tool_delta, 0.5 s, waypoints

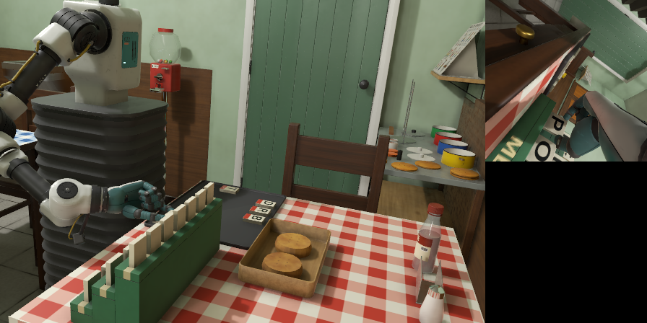R -151 421 920, 95 10 -31, 30 4 95, 19, tips 16 23 125, 15 68 126, 7 45 62, -10 43 56, -22 42 51. Base. Camera 498, 2 29 96, 100 -7 0

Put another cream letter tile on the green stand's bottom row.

R498500495500500500503t500497500i500503500m500500500r500500500l500500500 B500500500
